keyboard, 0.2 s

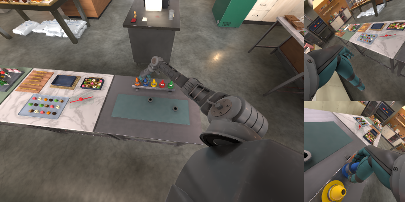R -59 735 601, 0 100 0, -99 0 -13, 48, tips 15 15 124, 24 78 125, 6 78 125, -10 40 66. L -487 382 -119, 0 100 0, 86 0 -50, 96, tips 15 12 123, 21 -106 124, 4 -106 125, -12 -107 122. Base. Head -60 62. Camera 819, 0 88 47, 100 0 0

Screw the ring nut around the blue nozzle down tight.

R> q16 x1
